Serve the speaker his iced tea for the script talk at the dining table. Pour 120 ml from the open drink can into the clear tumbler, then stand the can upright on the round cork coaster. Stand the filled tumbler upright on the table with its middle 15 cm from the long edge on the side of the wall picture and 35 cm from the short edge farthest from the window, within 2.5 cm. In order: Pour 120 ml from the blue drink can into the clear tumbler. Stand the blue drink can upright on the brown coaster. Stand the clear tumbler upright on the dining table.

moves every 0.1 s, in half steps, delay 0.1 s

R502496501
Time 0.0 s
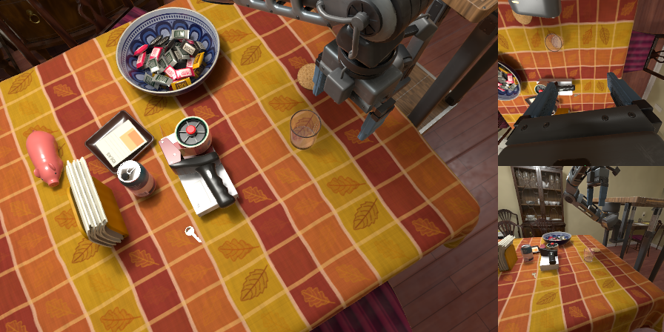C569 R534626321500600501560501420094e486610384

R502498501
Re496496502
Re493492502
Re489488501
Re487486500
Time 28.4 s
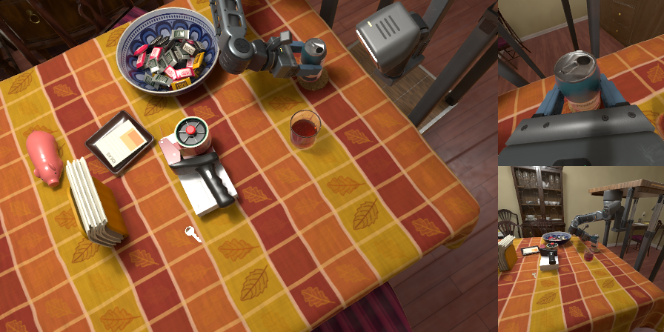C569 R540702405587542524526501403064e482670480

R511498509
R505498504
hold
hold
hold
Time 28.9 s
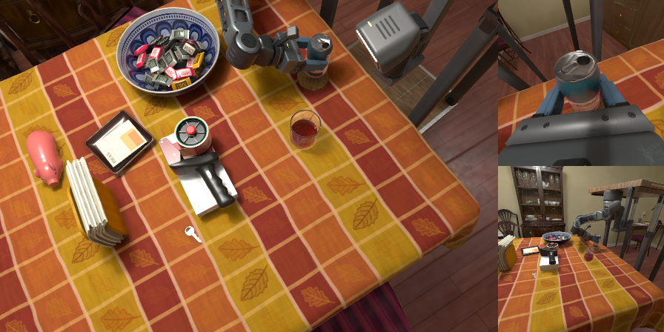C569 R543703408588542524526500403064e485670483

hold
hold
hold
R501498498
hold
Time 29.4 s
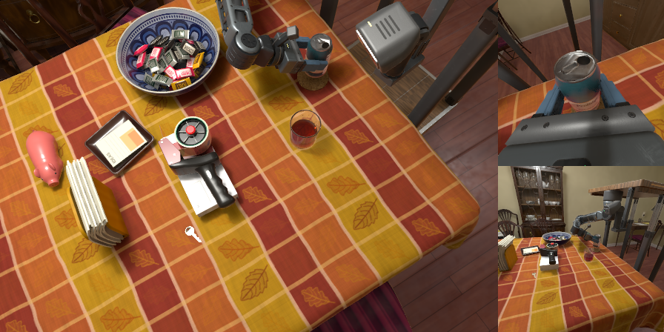C569 R543703408588542524526500404064e485670483

hold
R502498501
R502502501
R502508501
R503516500
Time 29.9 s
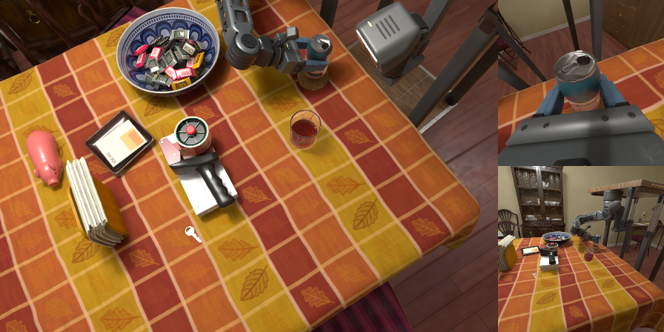C569 R543703407588542524526500404064e484670483

R503522500
R502522501497500500500
R502518501
R500512500500500500522
hold
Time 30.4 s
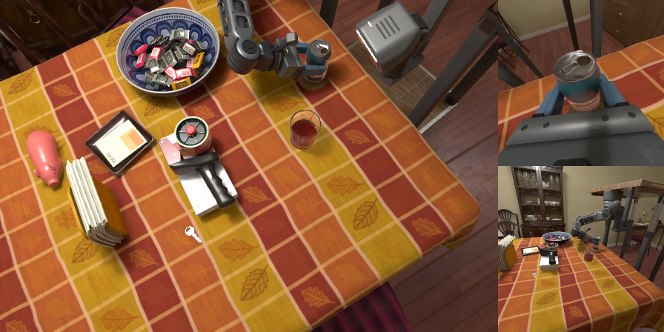C569 R543709408588542524526499404064e486674483

hold
hold
hold
hold
hold
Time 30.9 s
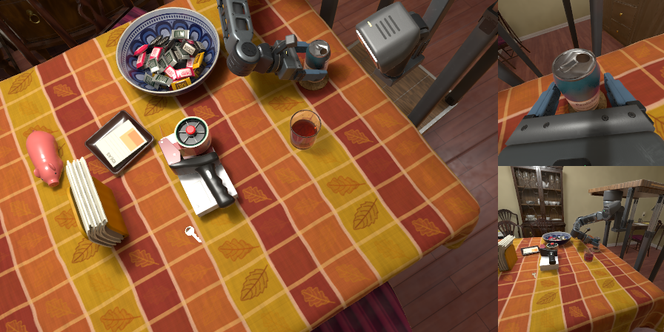C569 R543710407588542524526500404086e486674483

hold
hold
hold
R496494499499500502507
R485488496
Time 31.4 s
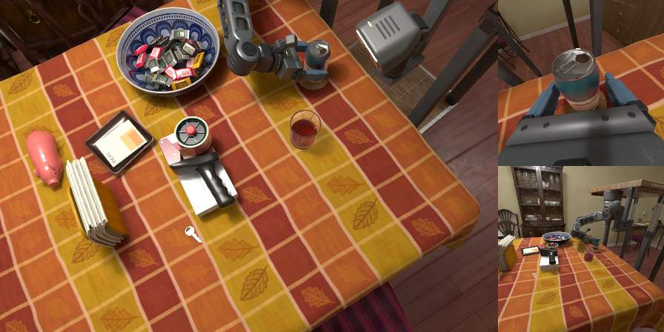C569 R543710407588542524526500404086e486674483

R469478491500500500500
R457472487
R448466482
R446460476500504500500
R452454458500512503500
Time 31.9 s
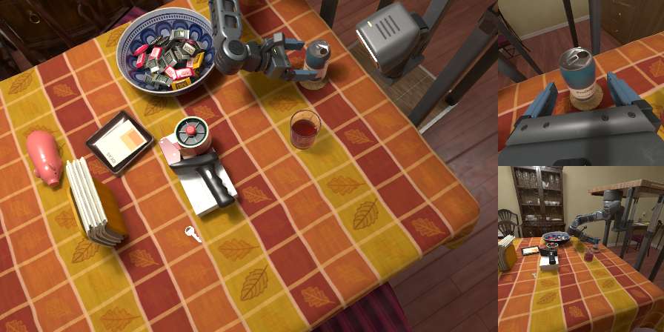C569 R533704405588542523526500403093e482669480

R462452438499520504500
R468452420498526506500
R472458412499532507500
R471474407499534507500
R471492404499536507500
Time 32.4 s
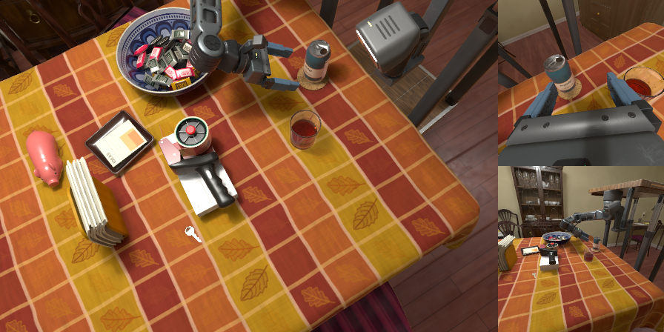C569 R522693387588547506507500400093e476662473

R471514404499536507500
R473530411499532507500
R486538426501526506500
R502536448502518504500
R513526470500510503500e497510488
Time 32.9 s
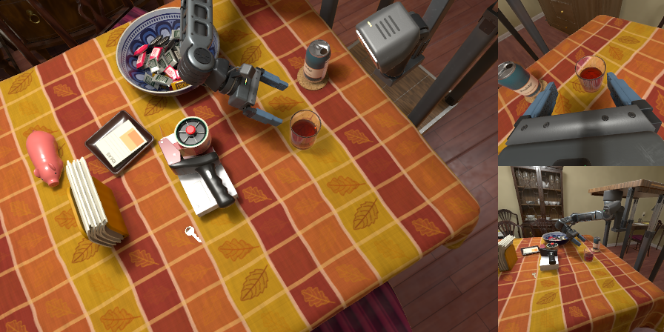C569 R515697364584552482479500402093e472664464

R515516487e500506497
R511508499e502506501
Re500502503
hold
hold
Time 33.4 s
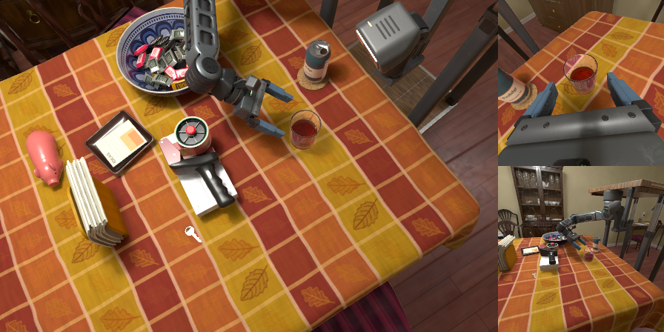C569 R517702360582553479475500403093e472666462

R508504499
R516512495
R526522492
R532528492
R536526493
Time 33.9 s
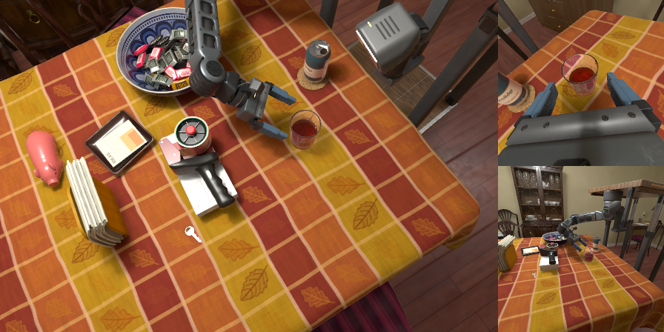C569 R520705359582553479475500403093e472668461

R535522491
R533520493
R533518493
R529514495
R522510494
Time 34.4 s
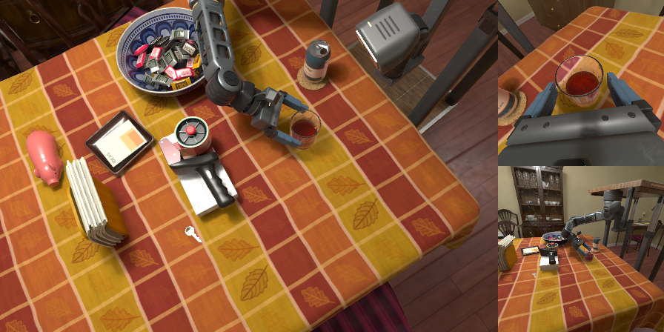C569 R529711357582553479475500403093e472672458

hold
R504500501
R502498501500502500500
R502498501500502500492
hold
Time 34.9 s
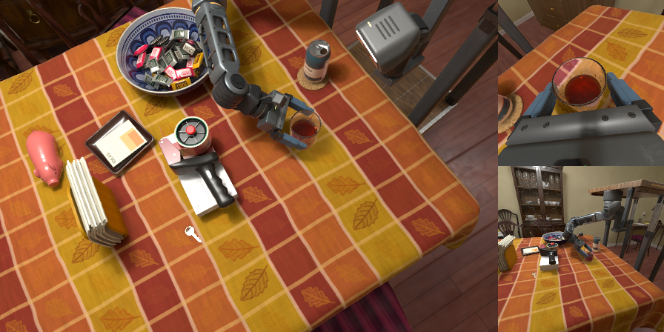C569 R531713356582553478475500403093e472674458

hold
hold
R501496498500500500492
hold
R502498501500500500492
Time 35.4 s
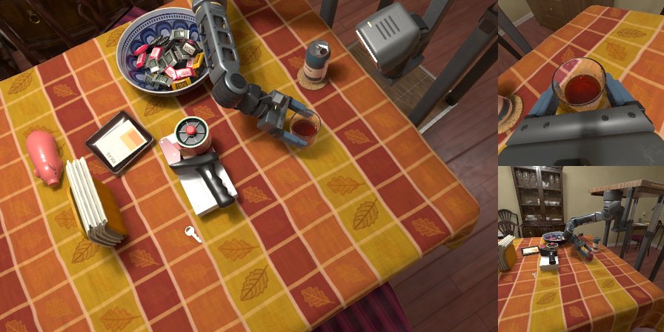C569 R531713356582553478474500403081e472674458

hold
hold
hold
hold
hold
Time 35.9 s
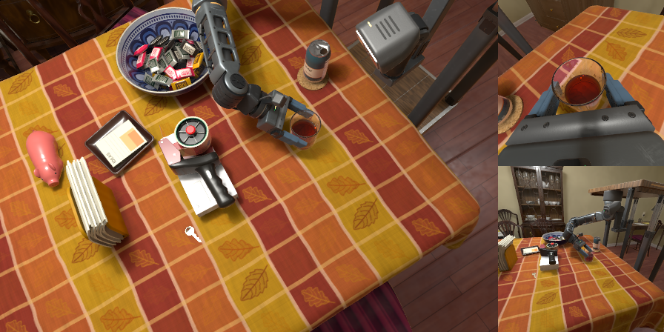C569 R531713356582553478474500403081e472674458

R502498501499500502510
R502498501499500502506
hold
hold
hold
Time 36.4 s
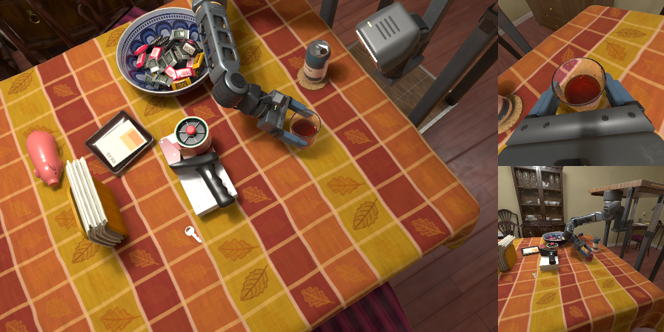C569 R531713356582553478474500403084e472674458

R503496500
R503496500500500497500
R500496500498500493500
R500496500497500488500
R500496500495500481500
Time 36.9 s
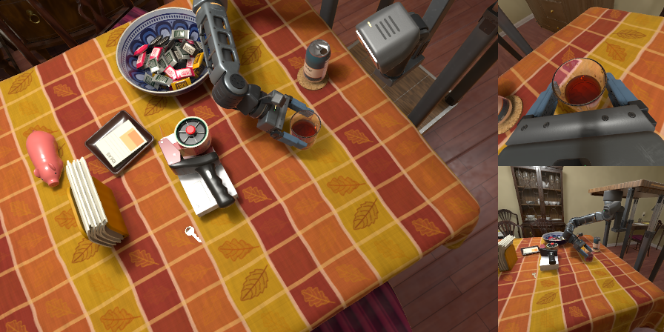C569 R531713356583551478474500403087e473675458

R502496501495500481500
R502496501495500484500
R502496501497498490500
hold
R503498500500500500500
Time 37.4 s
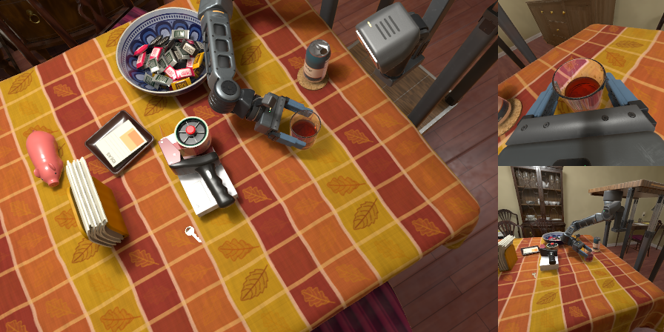C569 R531713356590538476474500403087e477684460

hold
R502496501500500500492
hold
hold
hold
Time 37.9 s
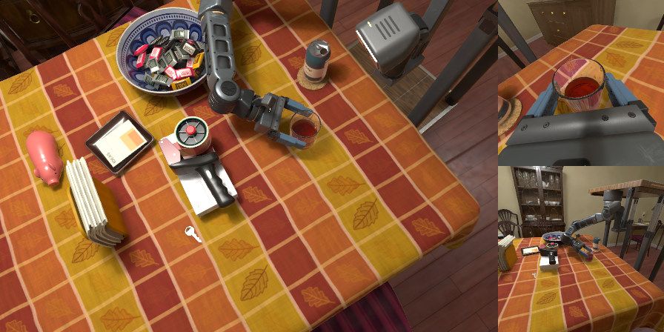C569 R531713356590537476475500403087e477684460

hold
R502498501500500500492
Re497494500
R503498500500500500492
hold
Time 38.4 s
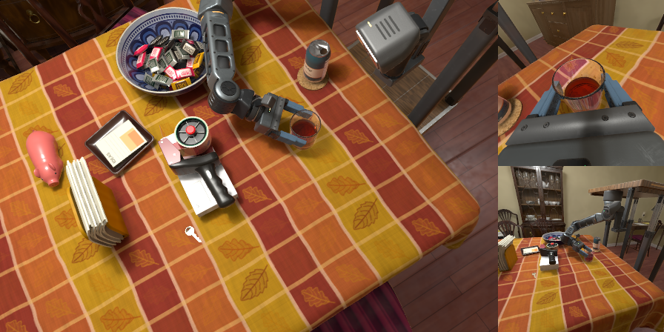C569 R531713356590537476474500403077e477683460

hold
R502498501
hold
hold
R502492501
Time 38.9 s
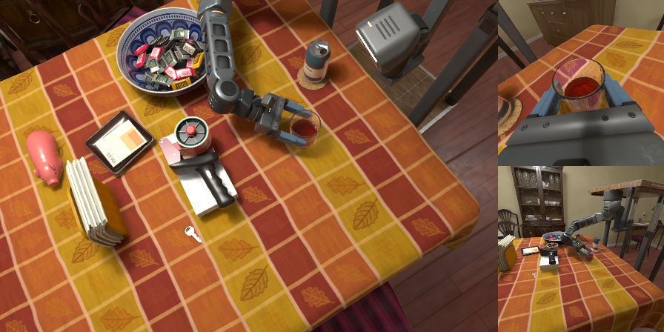C569 R531713356590537476474500403076e477683460

R502484501
R503472500
R503466500
R502468501
R502476501
